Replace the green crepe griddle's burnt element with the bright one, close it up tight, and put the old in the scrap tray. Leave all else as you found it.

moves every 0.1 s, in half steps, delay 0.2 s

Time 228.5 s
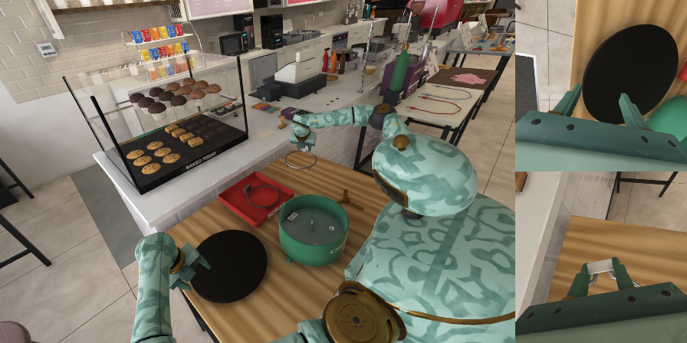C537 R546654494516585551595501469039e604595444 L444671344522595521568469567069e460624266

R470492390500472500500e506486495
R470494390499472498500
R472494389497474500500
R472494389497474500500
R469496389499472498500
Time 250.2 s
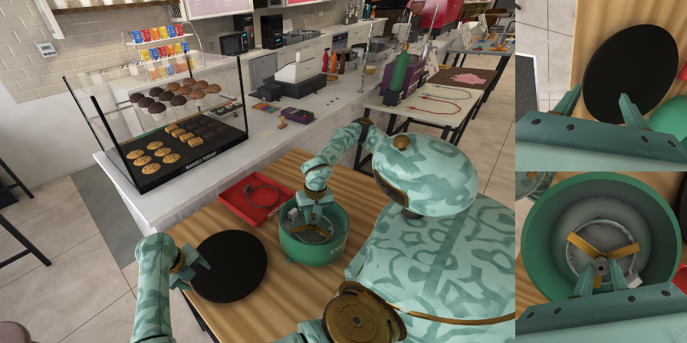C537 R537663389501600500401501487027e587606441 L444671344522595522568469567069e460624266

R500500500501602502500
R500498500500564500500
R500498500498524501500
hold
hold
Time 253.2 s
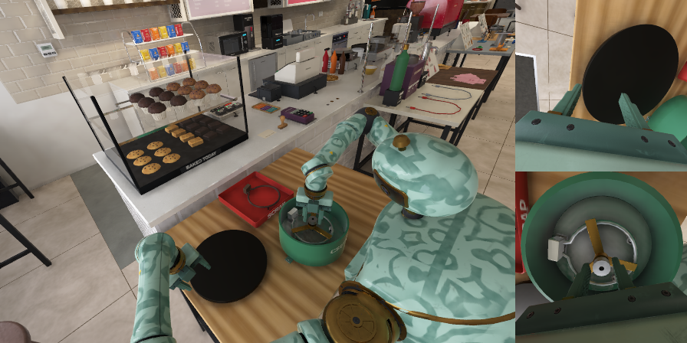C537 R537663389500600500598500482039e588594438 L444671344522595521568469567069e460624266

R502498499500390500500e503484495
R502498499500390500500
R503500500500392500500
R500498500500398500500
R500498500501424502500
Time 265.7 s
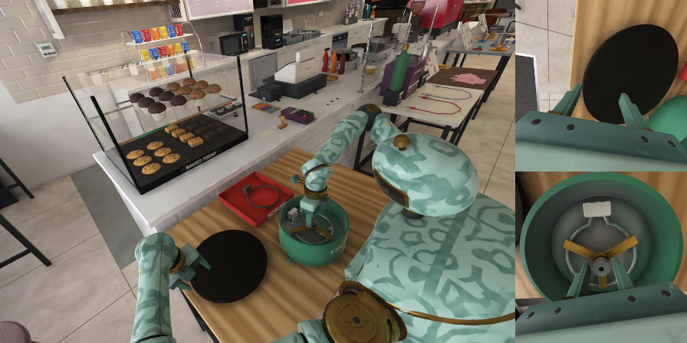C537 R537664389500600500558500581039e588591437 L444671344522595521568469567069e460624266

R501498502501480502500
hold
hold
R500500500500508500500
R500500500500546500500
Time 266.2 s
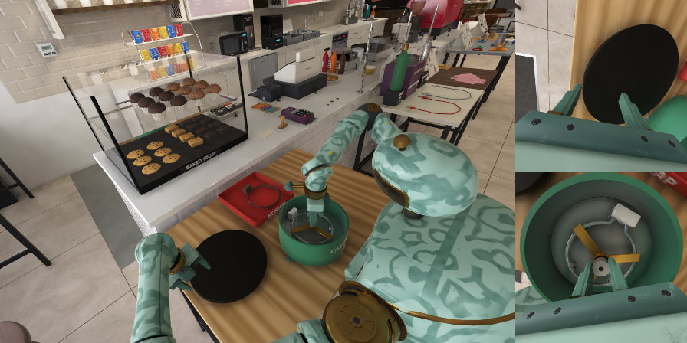C537 R537664389500600500510500599027e589590437 L444671344522595521568469567069e460624266

R500500500500584500500e497498497
R500500500500602500500
R502500499500606500500
R502500499500606500500
R502500499500606500500
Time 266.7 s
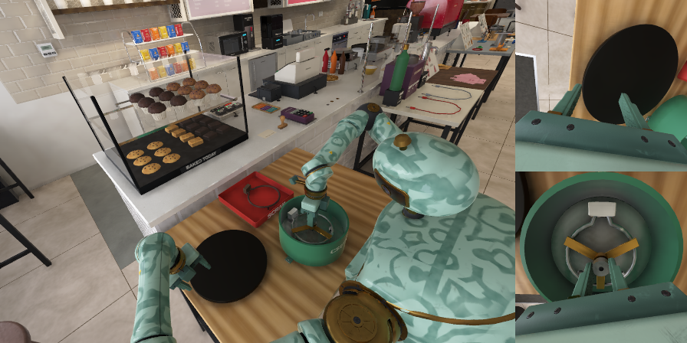C537 R537664389500600500560500580027e588590437 L444671344522595522568469567069e460624266

R500500500500606500500
R500500500498606501500
R500500500498606501500
R500500500498606501500
R499500498498606501500
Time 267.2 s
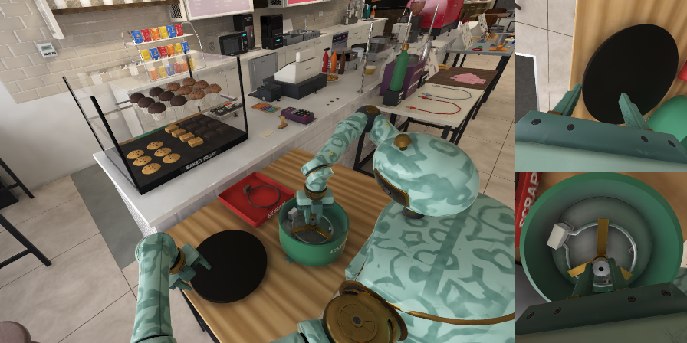C537 R538664389500600500600500492027e588593438 L444671344522595521568469567069e460624266

R499500498498606501500
R499500498498606501500
R499500498498606501500
R498500501498606501500
R498500501498606501500
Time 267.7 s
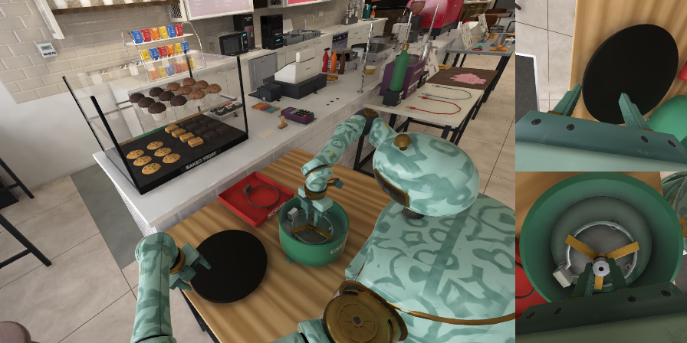C537 R538664389500600501547500412027e588596439 L444671344522595521568469567069e460624266

R498500501498608501500
R498500501500606503500
R498500501500606503500
R498500501500604503500e500510503
R498500501500594500500
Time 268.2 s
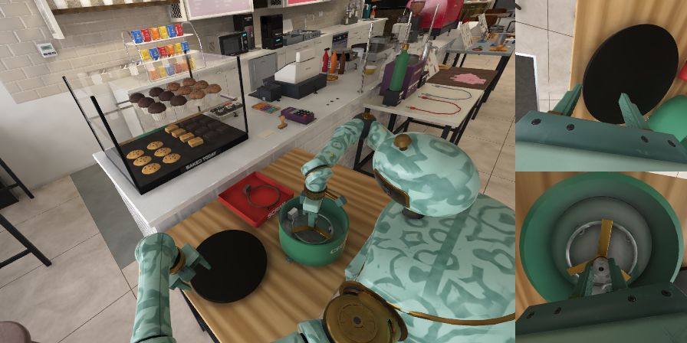C537 R538664389501600500450501413027e587601440 L444671344522595522568469567069e460624266

R498498501500578500500
R498498501500562500500
R500498503500548500500
R500498503500538500500
R500498503501530502500
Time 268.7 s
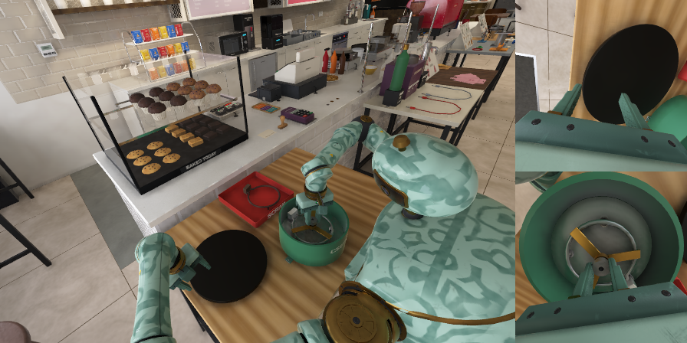C537 R538664388501600500403501474027e587604441 L444671344522595521568469567069e460624266

R500498503501518502500
hold
hold
R500498500500504500515
hold
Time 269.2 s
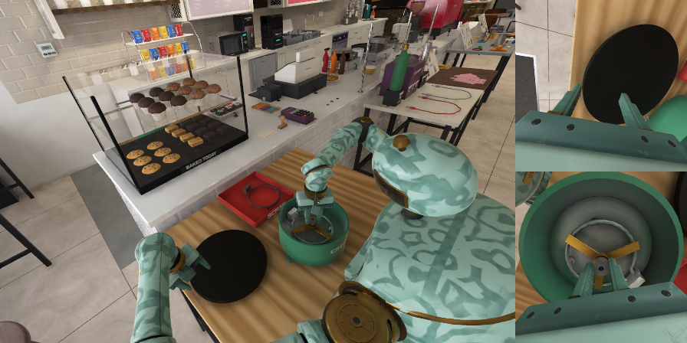C537 R537664389500600500400500493027e587605441 L444671344522595522568469567069e460624266

R500500500
hold
R503490500500498500500
R503472500500492500500
R502460499500466497526
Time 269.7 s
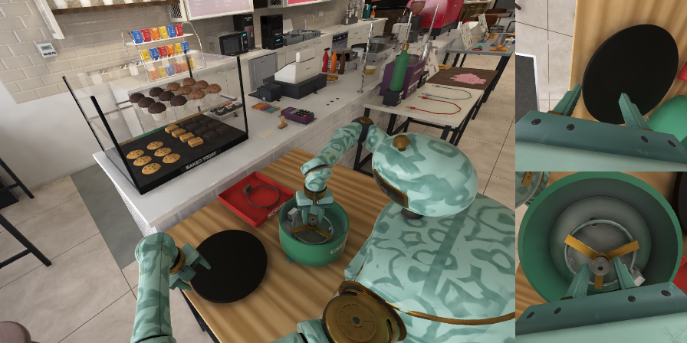C537 R537664389500600500400500495042e587605441 L444671344522595521568469567069e460624266

R502454499503428495500
R493460498505402493500
R477474498505394493500
R459484499506394492500
R442490498509394495500
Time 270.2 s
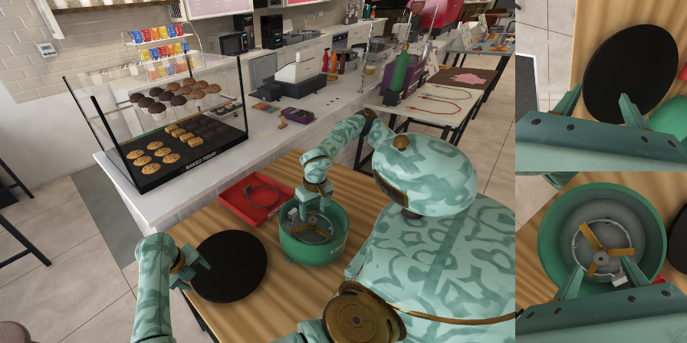C537 R537655389503600503414504449068e586596438 L444671344522595521568469567069e460624266

R431496497509394498500
R422498496507392499500
R417498496508392501500
R414500493508394503500
R411502493508394506500
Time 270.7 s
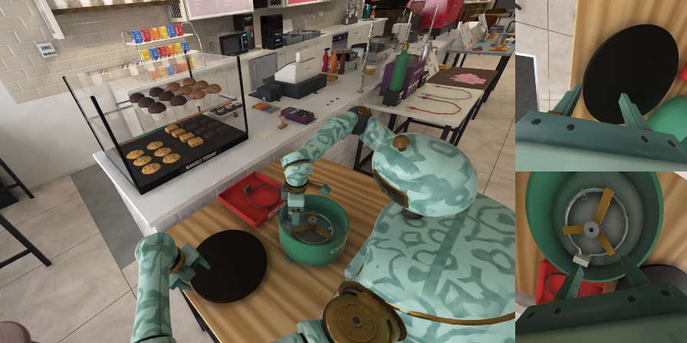C537 R520652388501599512498512401068e575589427 L444671344522595521568469567069e460624266

R411502493507392508500
R414504490505392509500
R419510489504394510500
R428518491502394511500
R438526490501392513500
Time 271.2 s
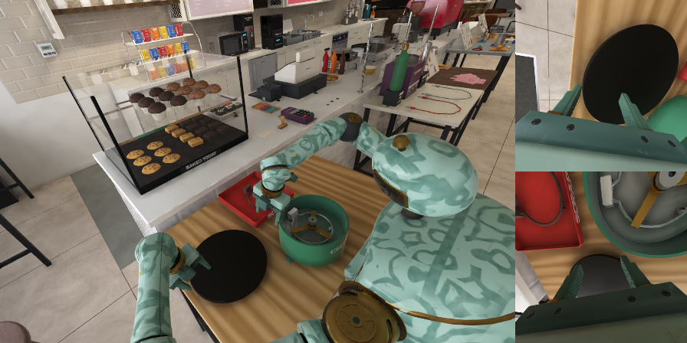C537 R496653386484598511582519446068e566590418 L444671344522595521568469567069e460624266

R455542489499392511500
R475560490496394511500
R491564492495408510500
R499554496497432508500
R503534497498458504500
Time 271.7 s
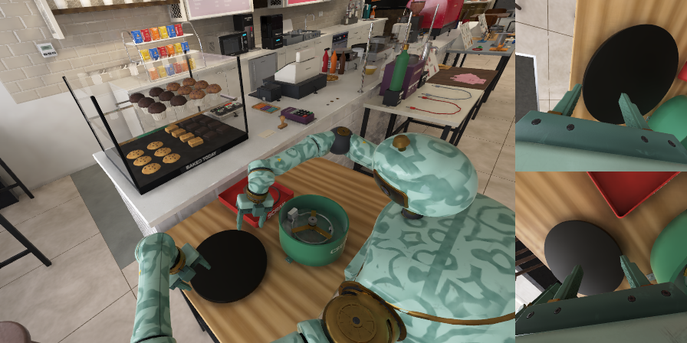C537 R482663384475596488587527540068e561604420 L444671344522595522568469567069e460624266

hold
R502502499
hold
R502498499500500500500
hold
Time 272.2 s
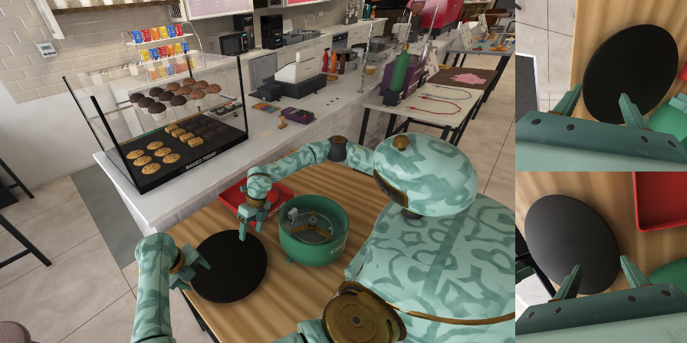C537 R482671383478595478568531567068e561611422 L444671344522595522568469567069e460624266

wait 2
R500508500 L500508500
R498518501 L501518502
R498532501 L501530502
R497540503 L501538502
R494538500 L501538502
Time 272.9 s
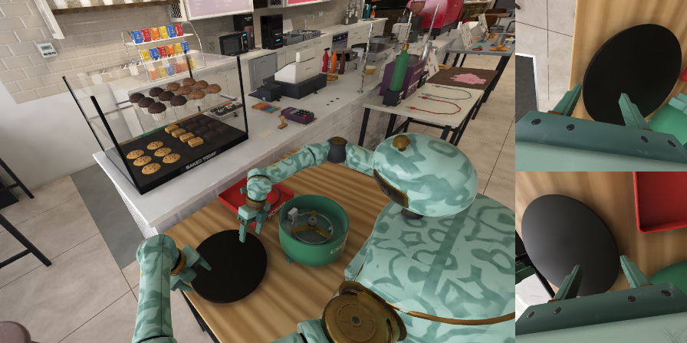C537 R482674383478595478568531567068e561612422 L444674345522595521568469567069e460625266

R495532497 L504532505
R492520491 L509518508
R489506488 L514504509
R491496489 L512496511
R489490488 L512490511
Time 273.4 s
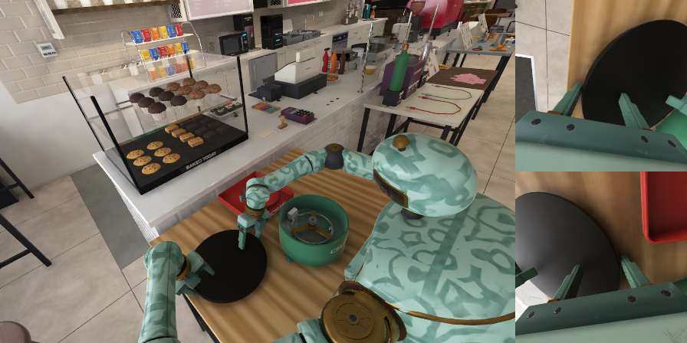C537 R480682382478595478568531567069e559618420 L445682346522595521568470567069e460628267

R489484488 L512484511
R494478487 L512478511
R497478487
R497482487
hold
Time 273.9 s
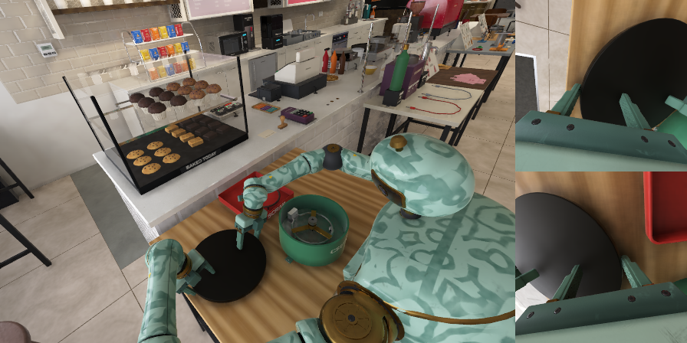C537 R479681382480596479568529567071e558617418 L444681346521596520568471568071e459628268

hold
hold
R497478487 L515478511
R495468488 L513468512
R494450490 L512450511
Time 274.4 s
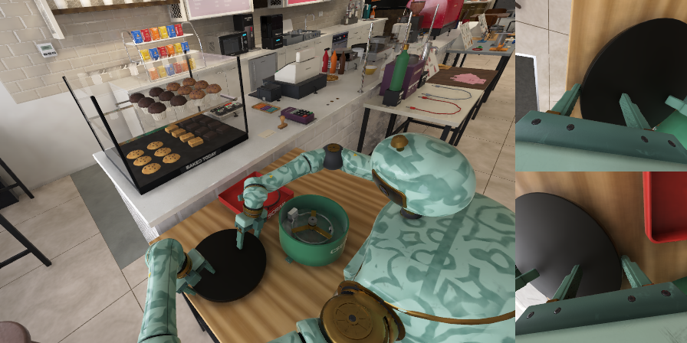C537 R479681382480596479568529567071e558616418 L444681346521596520568472568071e459628268

R494434490 L512434514
R494420490 L512422514
R494414490 L512416514
R494412490 L513412515
R499414493 L519412518
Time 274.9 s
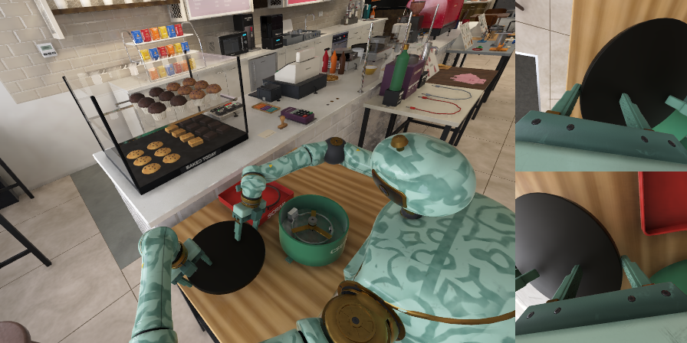C537 R479668383480596479568529567071e558610418 L444668347520596520568472568071e459624269

R519420497 L538420522
R540432503 L559432528
R562454507 L581452532
R574472512497498505507 L596472533506502498507
R580482512 L601484534
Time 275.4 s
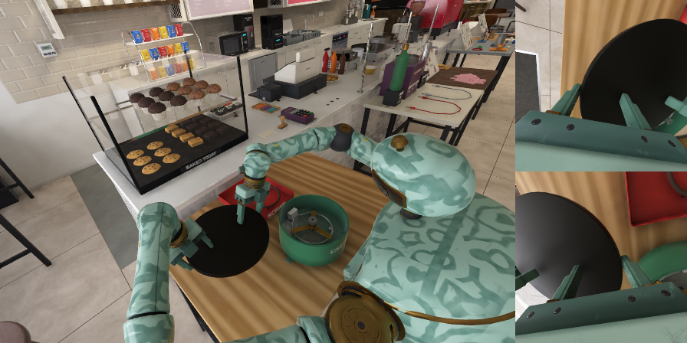C537 R483652385480596480569529567071e563599420 L448651349520596520568472568072e459616272

R581484511 L603486535
R580486512 L604486534
R580486512 L603486532
R580488512 L603488532
R580488512 L604488531
